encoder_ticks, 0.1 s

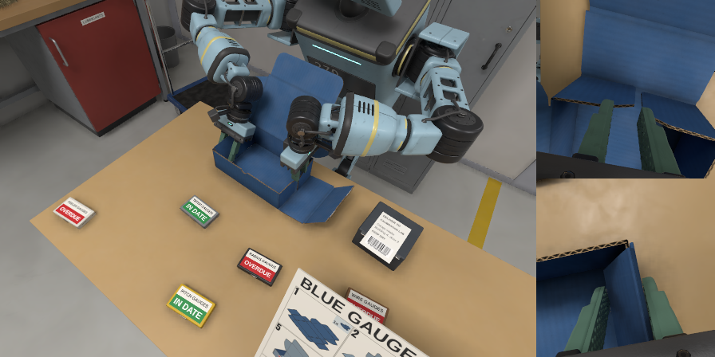R joints 137 26 -111 104 72 -71 -98, 576 -104 38, 43 -4 -90, 0 -100 5, 34. L joints 129 29 -91 92 101 -94 -27, 524 125 82, -11 -1 -99, 99 0 -11, 25. Torso joints 311. Base. Camera 993 371 712, -50 -37 -79, -62 78 3
3609,2343,788,3237,2871,1242,937,34,3520,2376,1008,3091,3199,978,1742,25,311,0,0,2048

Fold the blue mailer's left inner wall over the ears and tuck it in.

3600,2350,781,3231,2864,1250,929,31,3499,2379,992,3099,3167,1009,1747,23,310,0,0,2048
